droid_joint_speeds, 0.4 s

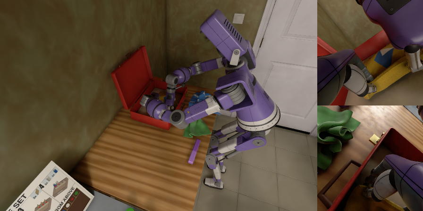R joints 85 17 -70 95 66 -82 -21, 440 38 43, 0 -31 -95, -2 95 -31, 2, tips 16 35 125, 25 51 126, 4 54 125, -13 49 122. L joints 82 27 -58 65 108 -64 -73, 562 30 43, 0 -31 -95, -3 95 -31, 3, tips 14 -34 125, 17 -52 126, 4 -52 126, -13 -48 122. Torso joints 404. Base. Camera 139 1032 1009, 28 -68 -67, -94 -35 -3

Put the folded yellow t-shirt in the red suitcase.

[-0.01, -0.05, -0.02, -0.05, -0.02, 0.02, 0.00, 1.00, 0.000, 0.000, 0.000, 0.000, 0.000, 0.000, 0.000, 0.000, 0.000, 0.000, 0.000, 0.000, -0.02, 0.02, 0.02, -0.03, 0.01, -0.02, -0.05, 1.00, 0.000, 0.000, 0.000, 0.000, 0.000, 0.000, 0.000, 0.000, 0.000, 0.000, 0.000, 0.000, 0.000, 0.000, 0.000, 0.000]
